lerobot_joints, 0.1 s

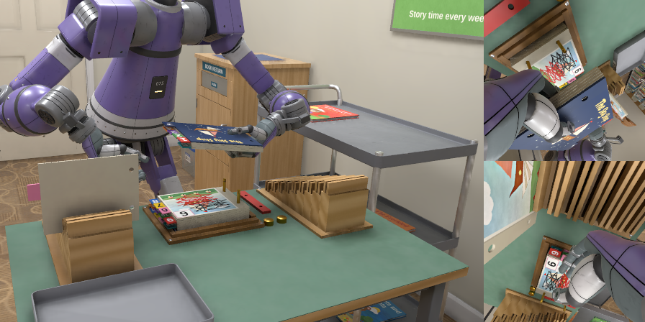R joints -6 39 26 128 81 -78 130, 348 -245 165, 50 84 -18, -11 -15 -98, 26, tips 15 26 124, 21 67 125, 4 67 125, -12 68 121. L joints 40 40 -35 108 108 -66 107, 369 1 203, -17 -94 30, 5 30 95, 12, tips 16 -35 124, 21 -62 125, 4 -62 124, -12 -60 122. Torso joints 456. Base. Camera 1276 -798 538, -70 65 -31, 67 74 4
{"right_j1.pos": -6.4, "right_j2.pos": 39.3, "right_j3.pos": 26.4, "right_j4.pos": 128.3, "right_j5.pos": 80.8, "right_j6.pos": -78.5, "right_j7.pos": 130.0, "right_grip.pos": 27, "right_thumb_x.pos": 15.0, "right_thumb_y.pos": 26.1, "right_thumb_z.pos": 124.5, "right_index_x.pos": 20.8, "right_index_y.pos": 67.4, "right_index_z.pos": 125.1, "right_middle_x.pos": 4.0, "right_middle_y.pos": 67.4, "right_middle_z.pos": 124.8, "right_ring_x.pos": -12.4, "right_ring_y.pos": 67.9, "right_ring_z.pos": 121.1, "left_j1.pos": 40.3, "left_j2.pos": 40.0, "left_j3.pos": -35.0, "left_j4.pos": 107.6, "left_j5.pos": 108.1, "left_j6.pos": -66.4, "left_j7.pos": 106.8, "left_grip.pos": 13, "left_thumb_x.pos": 16.1, "left_thumb_y.pos": -34.6, "left_thumb_z.pos": 123.6, "left_index_x.pos": 21.2, "left_index_y.pos": -62.3, "left_index_z.pos": 124.7, "left_middle_x.pos": 3.9, "left_middle_y.pos": -61.7, "left_middle_z.pos": 124.4, "left_ring_x.pos": -12.3, "left_ring_y.pos": -60.1, "left_ring_z.pos": 121.6, "t1.pos": 456.4, "forward.pos": 0.0, "left.pos": 0.0, "turn_left.pos": 0.0}

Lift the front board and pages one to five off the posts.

{"right_j1.pos": -5.7, "right_j2.pos": 40.6, "right_j3.pos": 22.7, "right_j4.pos": 130.2, "right_j5.pos": 71.3, "right_j6.pos": -78.3, "right_j7.pos": 139.1, "right_grip.pos": 28, "right_thumb_x.pos": 15.2, "right_thumb_y.pos": 26.4, "right_thumb_z.pos": 124.5, "right_index_x.pos": 20.6, "right_index_y.pos": 67.5, "right_index_z.pos": 125.0, "right_middle_x.pos": 4.0, "right_middle_y.pos": 67.6, "right_middle_z.pos": 124.8, "right_ring_x.pos": -12.5, "right_ring_y.pos": 67.4, "right_ring_z.pos": 121.1, "left_j1.pos": 39.8, "left_j2.pos": 44.4, "left_j3.pos": -31.4, "left_j4.pos": 109.8, "left_j5.pos": 112.7, "left_j6.pos": -68.9, "left_j7.pos": 106.8, "left_grip.pos": 0, "left_thumb_x.pos": 16.2, "left_thumb_y.pos": -61.6, "left_thumb_z.pos": 111.6, "left_index_x.pos": 20.2, "left_index_y.pos": -46.4, "left_index_z.pos": 118.8, "left_middle_x.pos": 4.3, "left_middle_y.pos": -53.8, "left_middle_z.pos": 121.4, "left_ring_x.pos": -12.4, "left_ring_y.pos": -54.9, "left_ring_z.pos": 119.5, "t1.pos": 456.4, "forward.pos": 0.0, "left.pos": 0.1, "turn_left.pos": 0.0}
